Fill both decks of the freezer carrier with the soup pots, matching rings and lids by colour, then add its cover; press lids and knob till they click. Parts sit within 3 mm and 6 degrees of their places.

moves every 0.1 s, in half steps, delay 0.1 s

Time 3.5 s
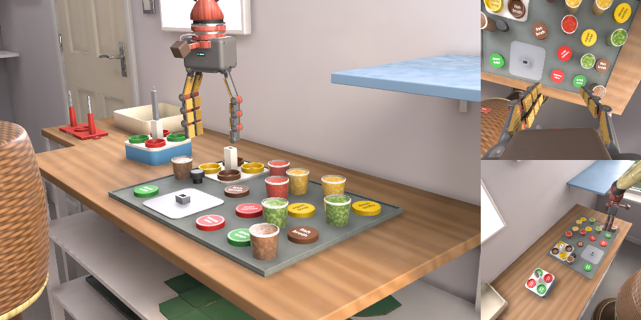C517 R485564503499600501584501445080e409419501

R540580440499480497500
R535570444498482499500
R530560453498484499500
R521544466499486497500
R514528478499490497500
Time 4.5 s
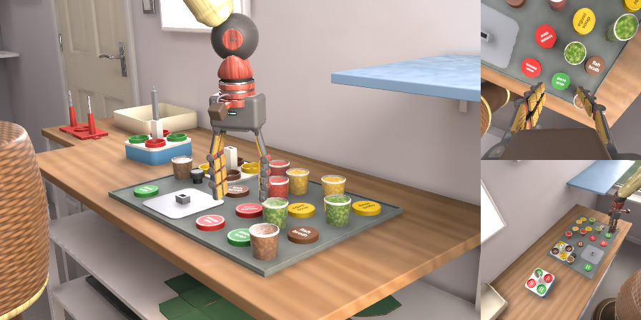C517 R496586487500600500593500462072e429436492

hold
R497496501
R495494502
R495492502
hold
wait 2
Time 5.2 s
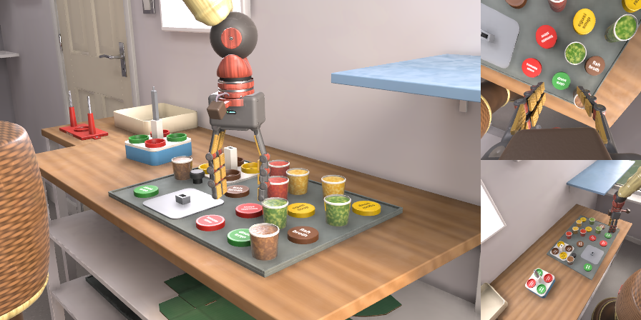C517 R496585487500600500593500462072e429436493

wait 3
R498516499
R498540499
R496562498
R498568499
R497562501
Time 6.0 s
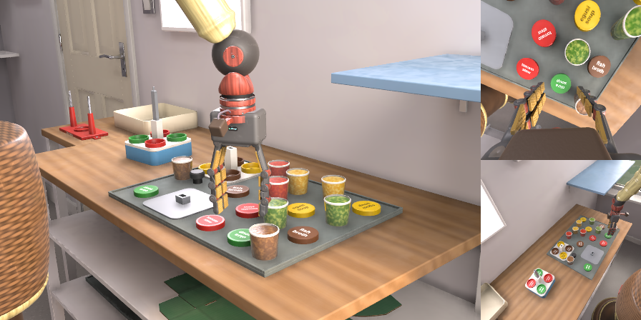C517 R496595487499600500593501462072e432440492

R497552501
R497538501
R497526501
R496514500
hold
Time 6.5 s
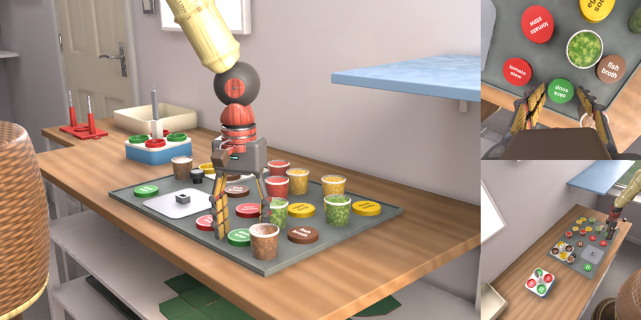C517 R496606487500600500593501462072e438449492

hold
hold
R497496501500500500460
R497496501500500500460
R498496499500500500460
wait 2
R497496501498500499460
